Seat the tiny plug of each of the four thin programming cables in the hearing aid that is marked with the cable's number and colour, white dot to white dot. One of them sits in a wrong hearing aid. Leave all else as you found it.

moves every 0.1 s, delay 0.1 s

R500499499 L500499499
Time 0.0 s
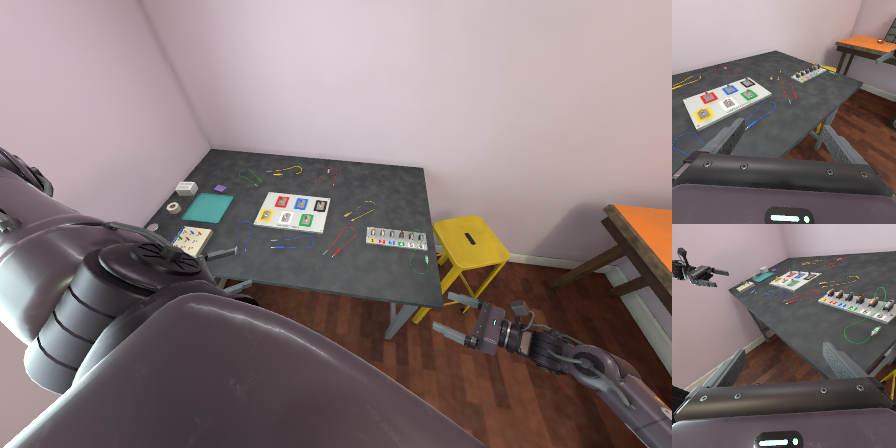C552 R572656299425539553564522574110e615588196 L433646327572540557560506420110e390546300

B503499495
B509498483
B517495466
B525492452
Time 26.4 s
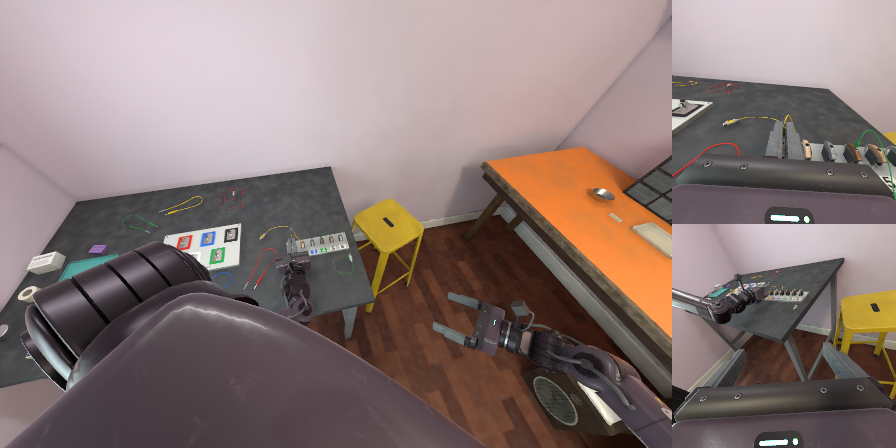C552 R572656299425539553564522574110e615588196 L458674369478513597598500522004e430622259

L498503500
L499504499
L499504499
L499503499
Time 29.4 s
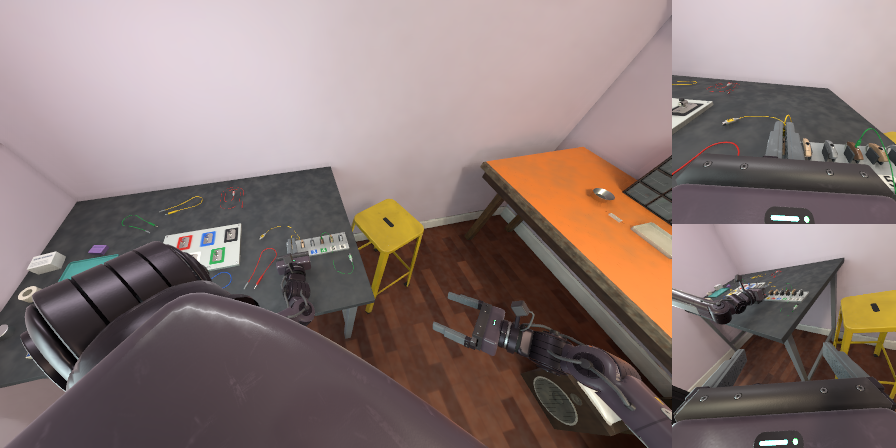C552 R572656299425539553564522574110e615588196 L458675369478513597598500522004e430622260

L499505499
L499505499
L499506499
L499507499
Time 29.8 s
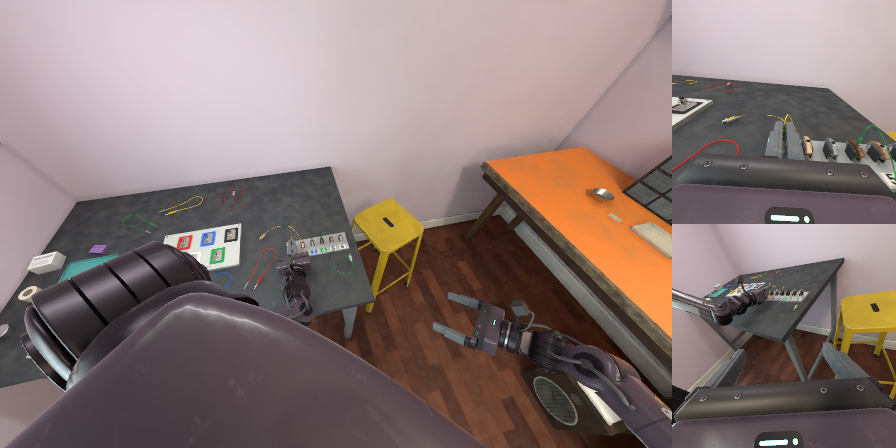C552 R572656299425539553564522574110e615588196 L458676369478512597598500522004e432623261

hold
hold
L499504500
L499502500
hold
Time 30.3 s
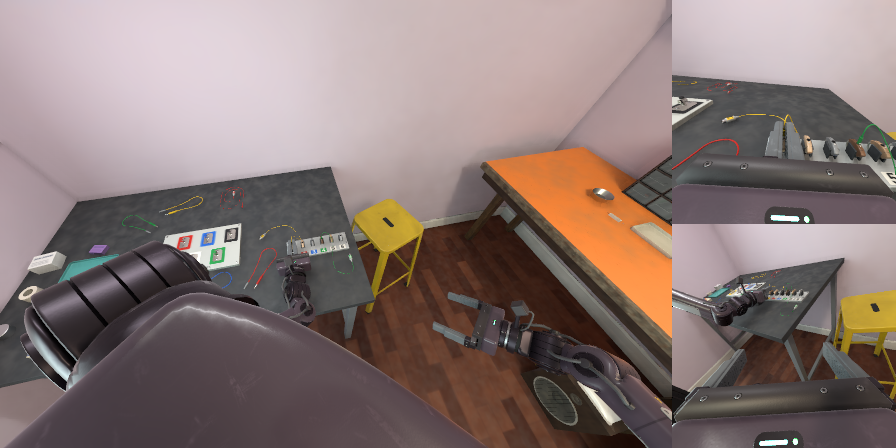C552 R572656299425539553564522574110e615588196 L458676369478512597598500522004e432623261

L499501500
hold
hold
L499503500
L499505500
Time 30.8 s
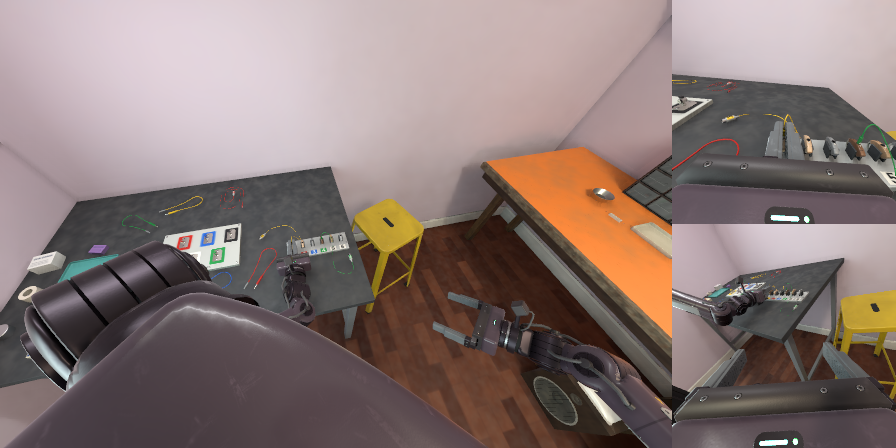C552 R572656299425539553564522574110e615588196 L458676369478513597598500522004e432622260

L499506500
L499508500
hold
hold
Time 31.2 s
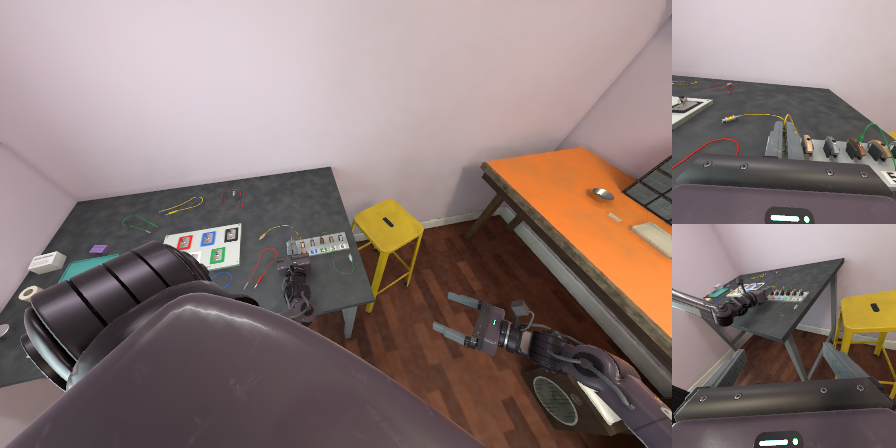C551 R572656299425539553564522574110e615588197 L458677369478511597598500522004e433623262

L499504500
L499501500
hold
L499500500
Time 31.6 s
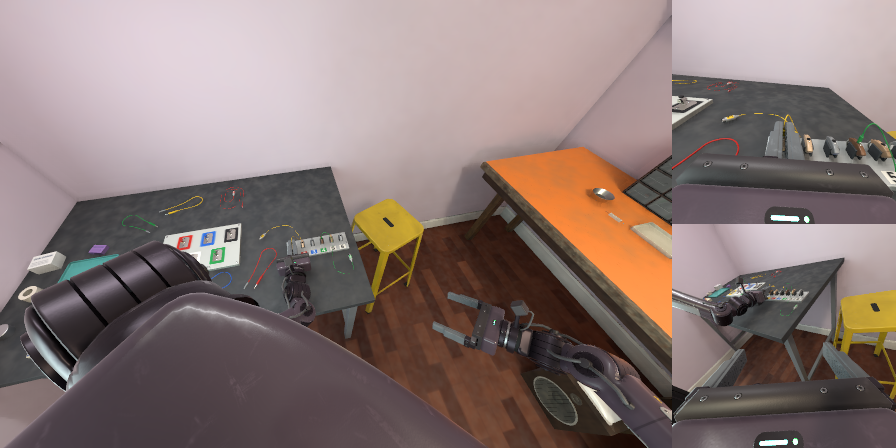C552 R572656299425539553564522574110e615588196 L458677369478513597598500522004e432623261

hold
hold
L499500500500500500512
hold
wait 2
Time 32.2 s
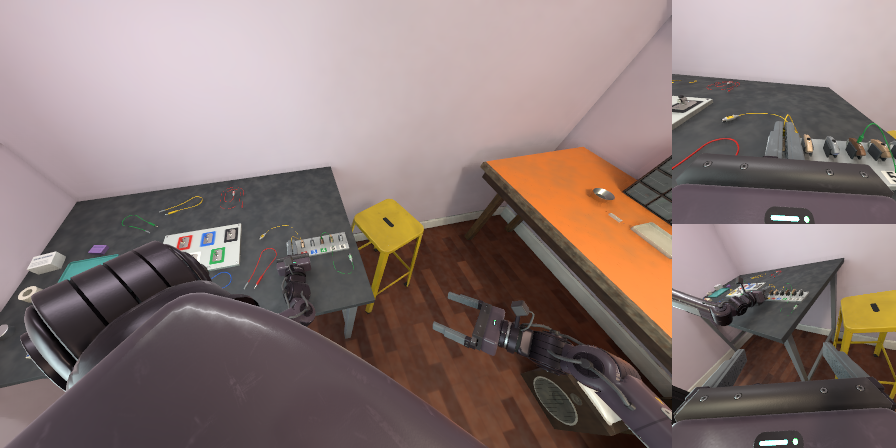C552 R572656299425539553564522574110e615588196 L458677369478513597598500522008e432622260

L499499498
L501498493
L502497488
L502494486499500500500
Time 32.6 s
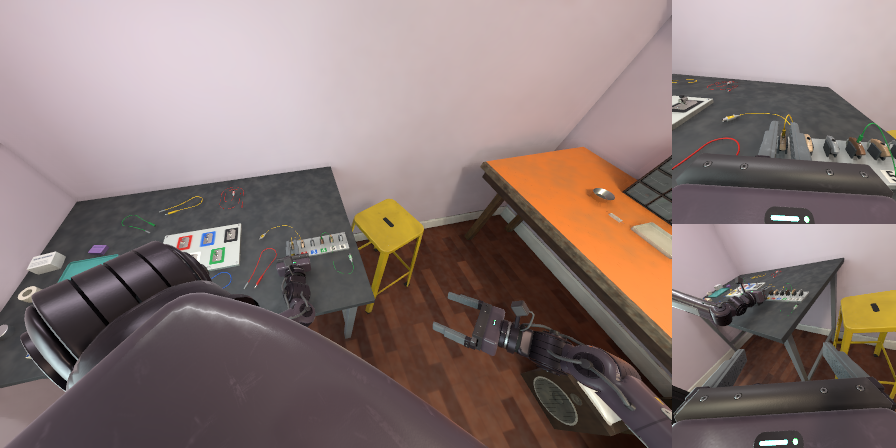C552 R572656299425539553564522574110e615588195 L458677368478513597598500522016e431622259

L502490486497500499500
L502480487492500498500
L502471487487500497500
L502466487484500496500
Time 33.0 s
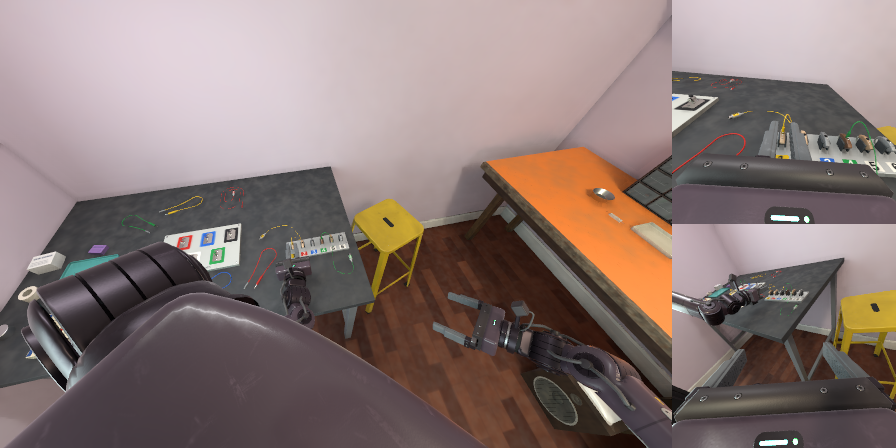C552 R572656299425539553564522574110e615588195 L460671362479520596598500522016e426620255

L502463486484500496500
L503462486484500496500
L503465487485500497500
L501477492490500498500
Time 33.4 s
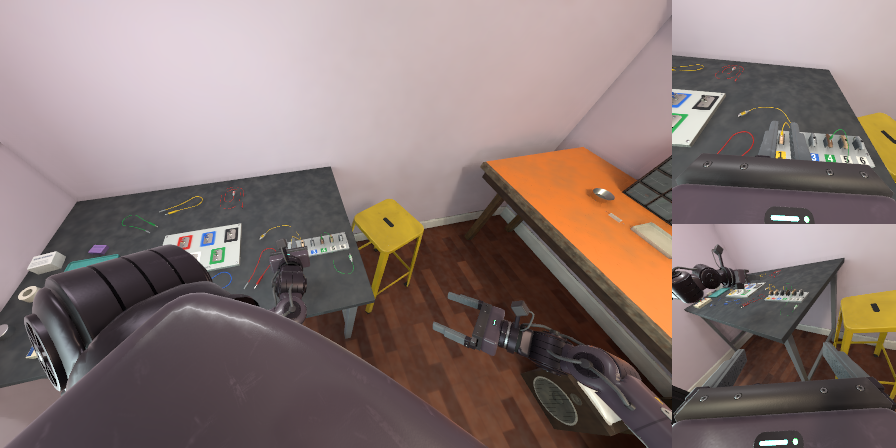C552 R572656299425539553564522574110e615588196 L461653355481547586598500522016e415613249

L500491497496500499500
hold
hold
hold
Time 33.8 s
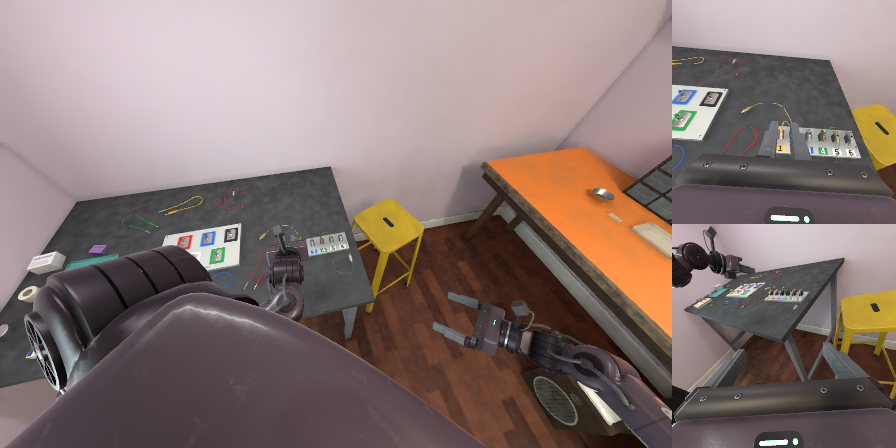C552 R572656299425539553564522574110e615588196 L462649353482553583598500521016e415613249

L499499499
B502507500
B505519500
B508532500
B511543500
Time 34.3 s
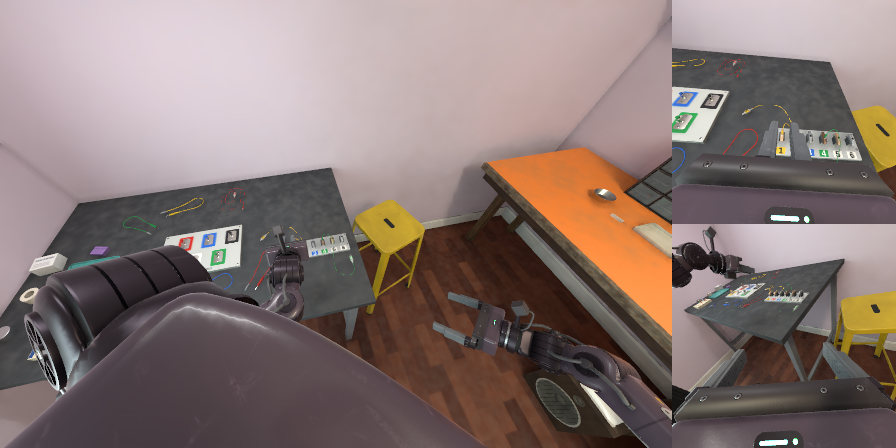C551 R572656300425539553564522574110e613588198 L461649354481552583598501522016e413613251

B513552500
B514556500
B514556501
B514553501
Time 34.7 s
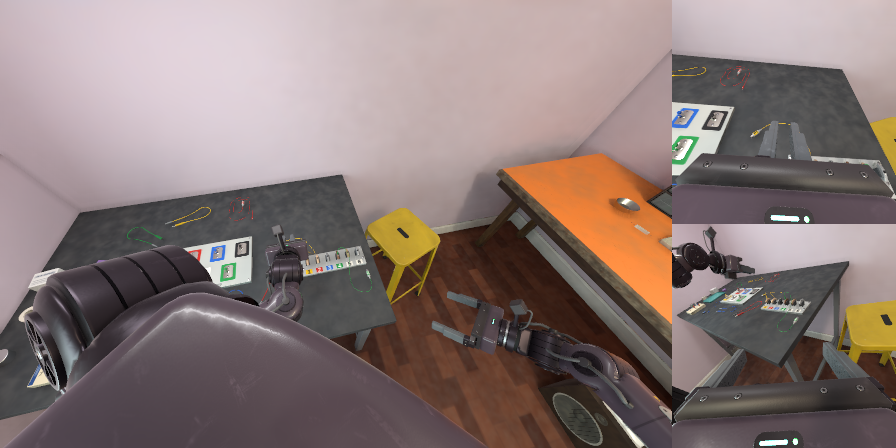C552 R572656299425539553564522574110e615588196 L461650354482553583598500522016e415613249

B512547500
B510539500
B507528500
B504515500
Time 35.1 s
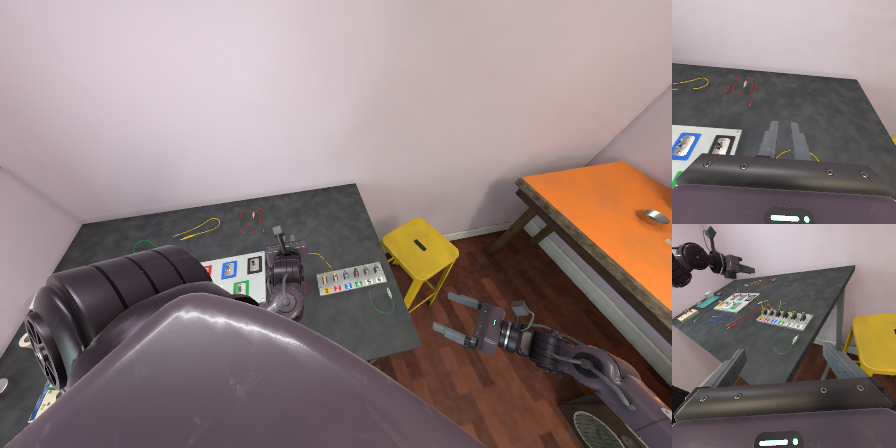C552 R573656298425540553564522574110e615588195 L462650353482553583598500521016e415613249

hold
hold
hold
hold
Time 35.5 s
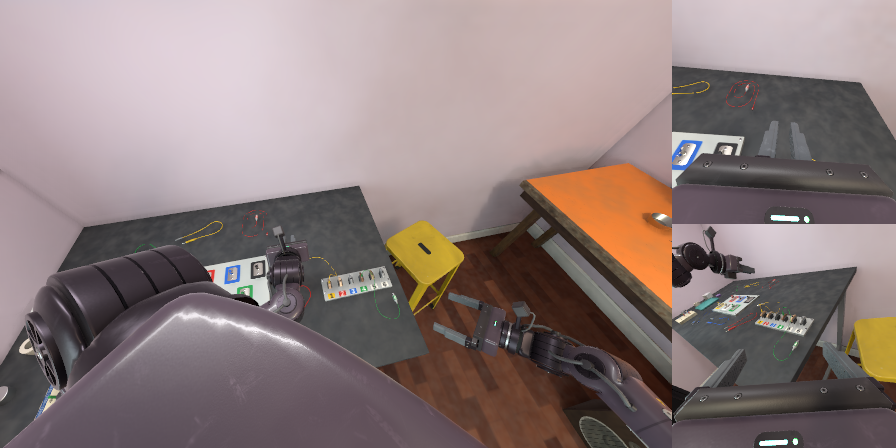C552 R573656299425539553564522574110e615588195 L462649353482553583598500521016e415613249

hold
hold
hold
hold
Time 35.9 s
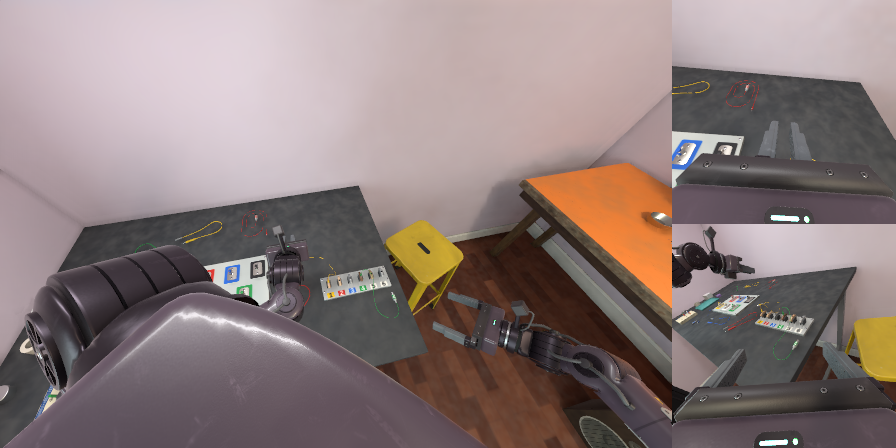C552 R572656299425539553564522574110e615588195 L462649353482553583598500522016e415613249

hold
L491505509492500498500e485493518
L483510518485501496500e470483531
L481509520484500497500e475484521
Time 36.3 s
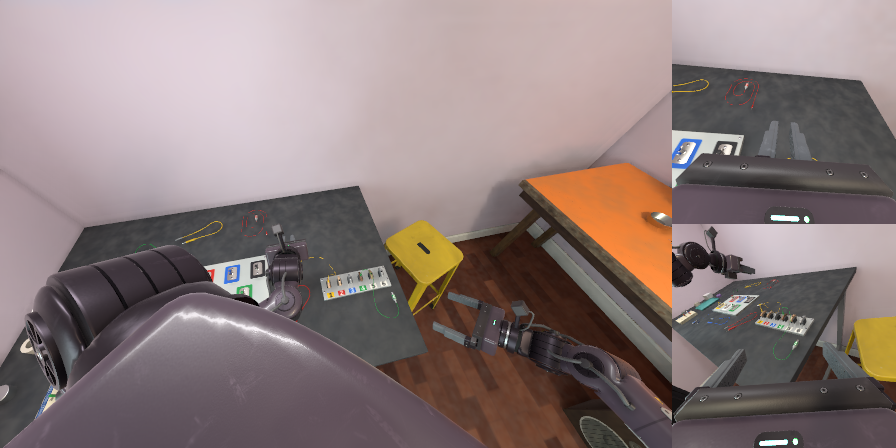C551 R572656299425539553564522574110e615588196 L460650355482557580598500521016e412612253

L483507516485500497500e500499496
L484506514485500497500e529519477
L482507513485500497500e558535477
L482507514484501497500
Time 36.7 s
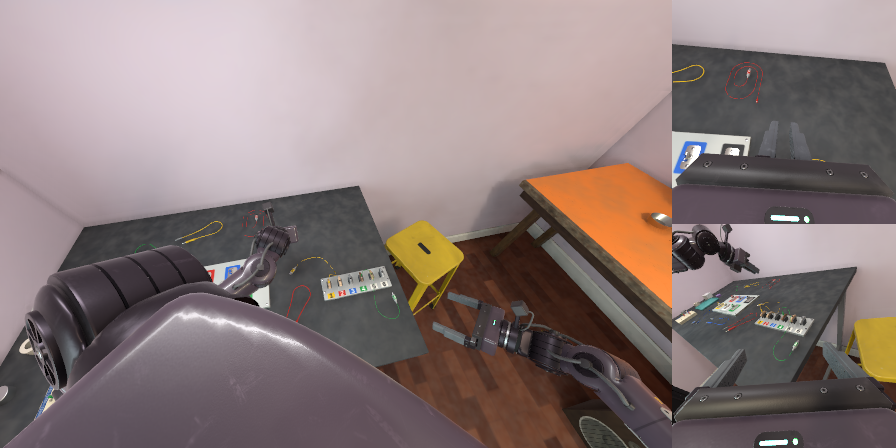C552 R572656299425539553564522574110e616588195 L453654363485575565598501521016e412611252

L482509516483501497500
L481510518482501496500
L480510518481501496500
L480509518482501496500
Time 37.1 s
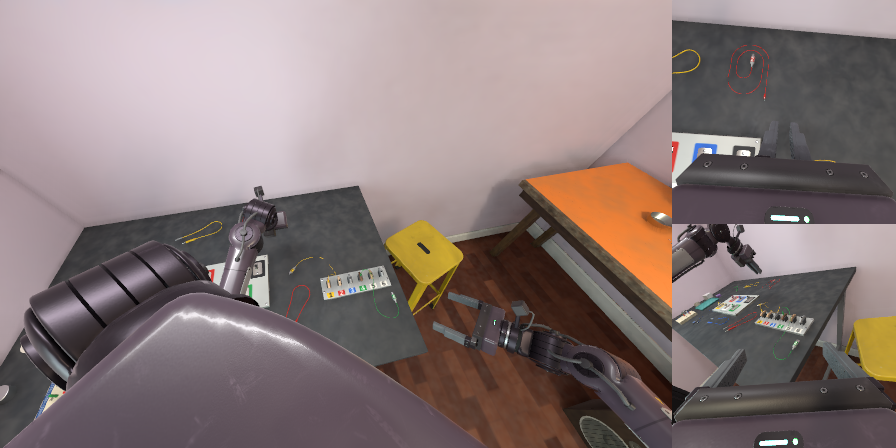C552 R572656299425539553564522574110e615588196 L444658371490590543598501521016e444625259

L480508518482501496500e515494561
L481509517483500496500e503489560
L482513516484500497500
L484518514486500497500
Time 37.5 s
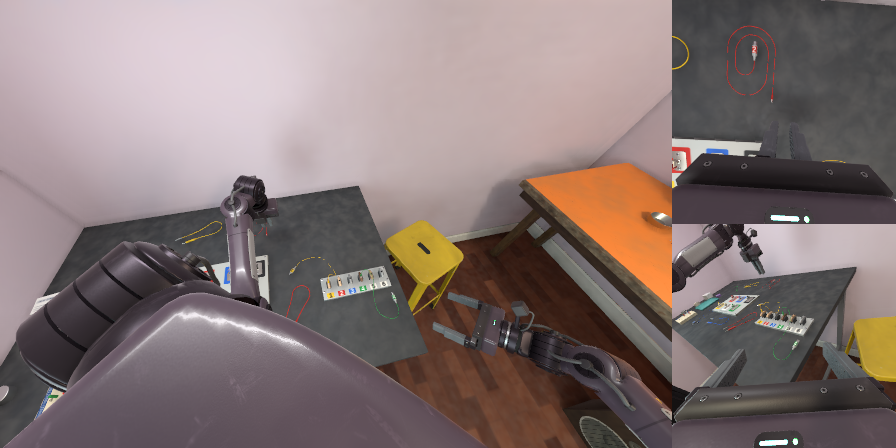C552 R572656299425539553564522574110e615588195 L436663379497599516598500519016e454624284

L485523513488500498500
L487525511489500498500
L491519507492500498500
L494511503495500499500e487487519
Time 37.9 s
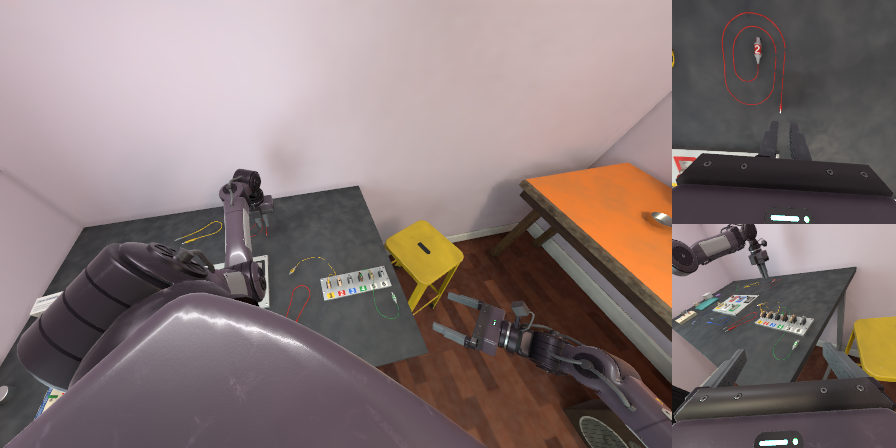C552 R572656299425539553564522574110e615588195 L430673385501600495598500519016e447616300

L497505501
L499501500500500500500
hold
hold
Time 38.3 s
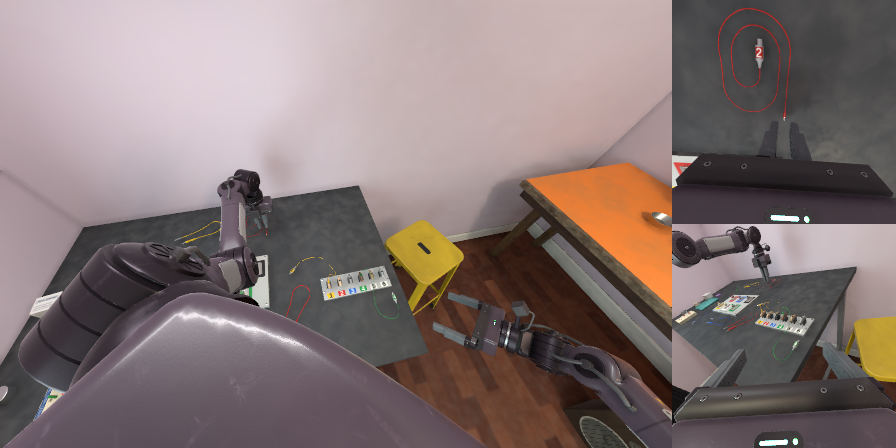C552 R572656299425539553564522574110e615588195 L428677386502600491598500519016e443613305

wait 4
L500499498
hold
hold
hold
L501509500
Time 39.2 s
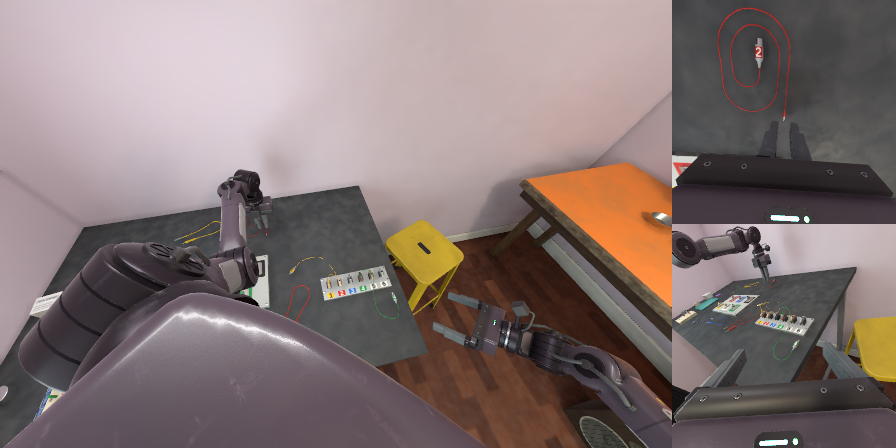C552 R572656299425539553564522574110e615588195 L428677386502600491598500519016e443613305

L500519502
L499521502
L499517501500499500500
L500512499
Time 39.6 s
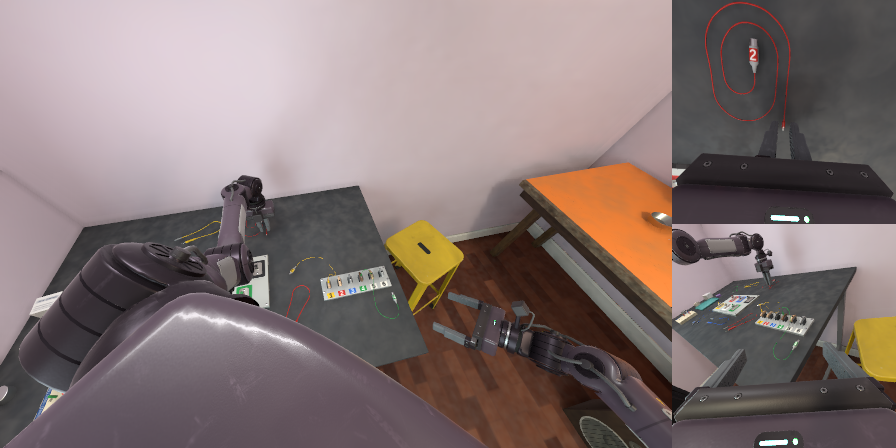C552 R572656299425539553564522574110e615588195 L428685387502600490598500519016e441611307

L500507499
L500505499
L500505498
hold
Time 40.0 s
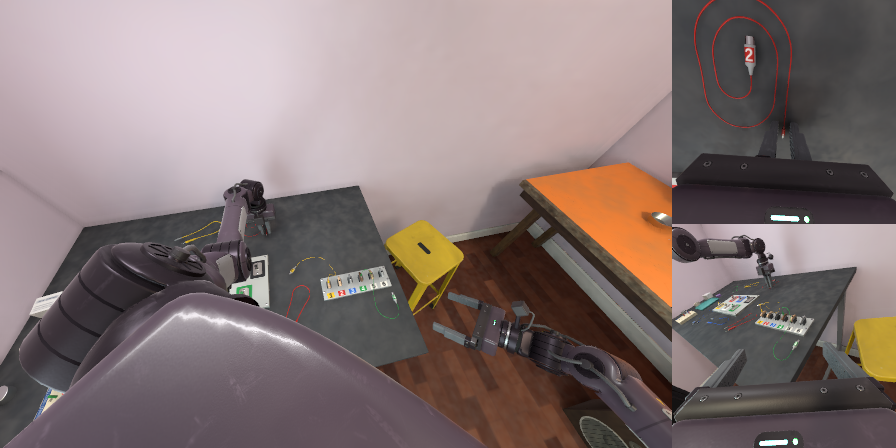C552 R572656299425539553564522574110e615588195 L428689387502600490598500519016e440610308

L500501499e497495504
hold
hold
hold
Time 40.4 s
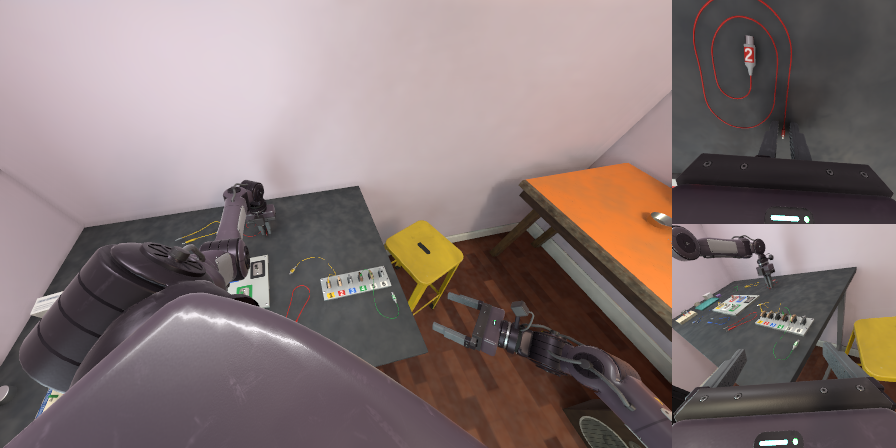C552 R572656299425539553564522574110e615588195 L428689388502600491598500519016e439609309

hold
L500501499500500500484
hold
hold
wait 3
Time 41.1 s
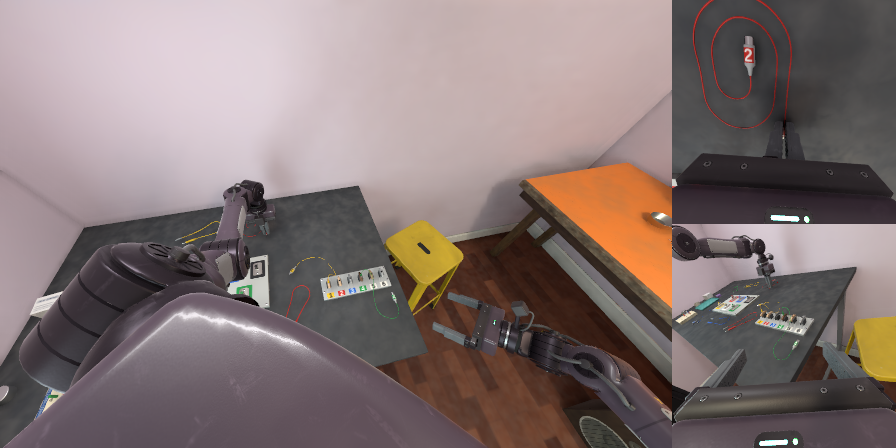C552 R572656299425539553564522574110e615588195 L428689388502600491598500520004e439609309

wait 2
L500498498
L500492498
L500482499
L500474499501500500500
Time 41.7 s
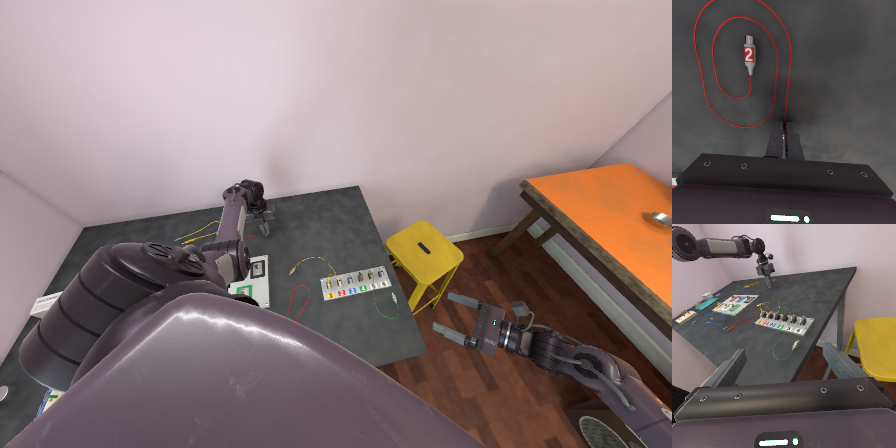C552 R572656299425539553564522574110e615588195 L428688387502600491598500519004e439610308

L502473498504500500500
L503476496509500501500
L504479495513500502500
L504481495515500503500
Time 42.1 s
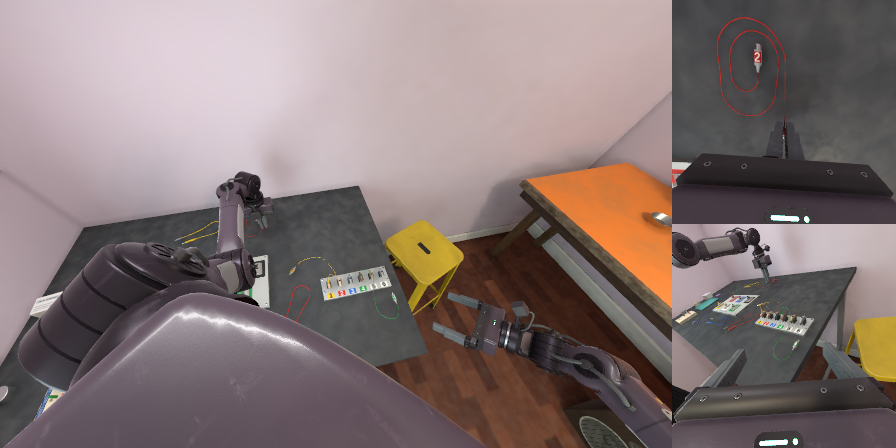C552 R572656299425539553564522574110e615588195 L428677387501600498598500519004e443614303

L504482495516500503500
L505483495517500503500
L505483495517500502500
L504482495517500502500
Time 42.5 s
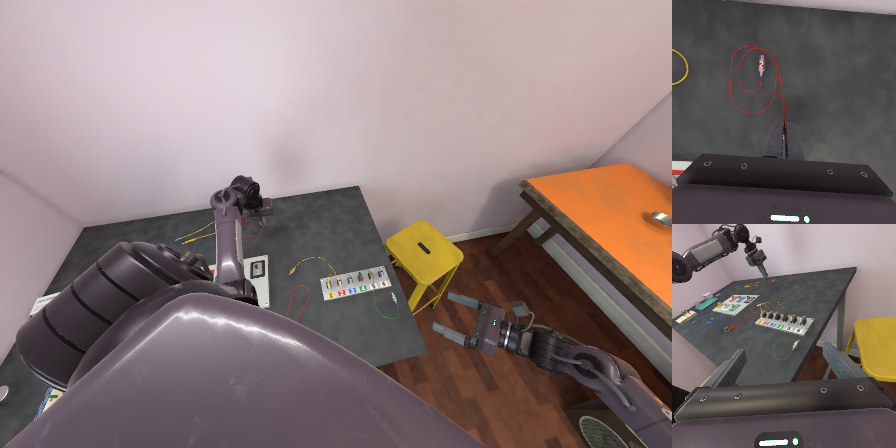C552 R572656299425539553564522574110e615588195 L430669385496597523598500520004e444622288

L504482496517500503500e483504464
L504482496517499503500
L505481495517500502500
L504480495517500502500
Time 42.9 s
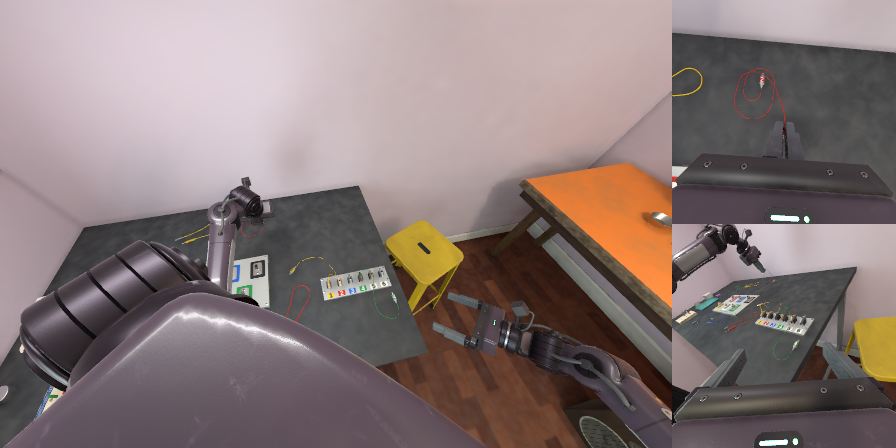C552 R572656299425539553564522574110e615588195 L432661384491588547598499520004e436624271

L504481495517500503500
L505481495517500503500
L505480494517500503500
L504480494517500503500e475482481
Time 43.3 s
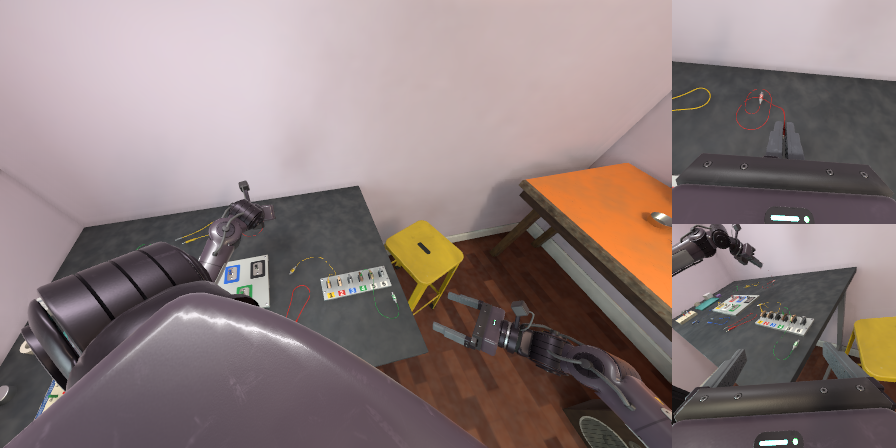C552 R572656299425539553564522574110e615588195 L435653382488573568598498520004e421617257

L503484495514500502500
L501491497508500501500
hold
hold
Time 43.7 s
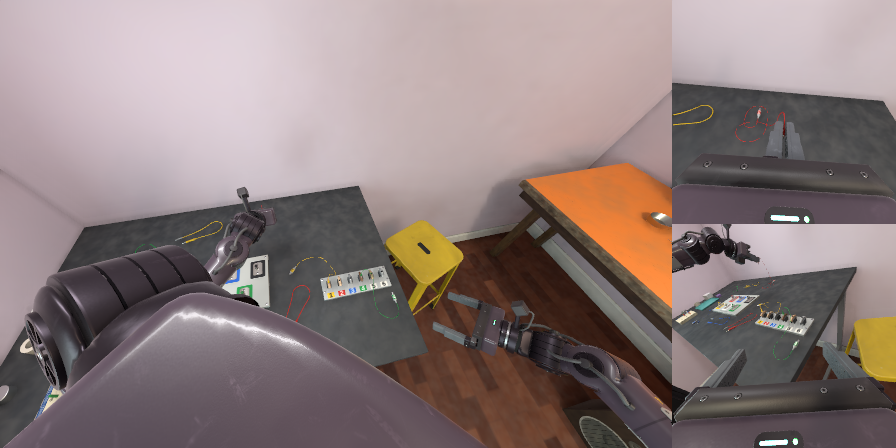C552 R572656299425539553564522574110e615588196 L436646380487557581598497519004e413612251

hold
L499499499
hold
L498499499
hold
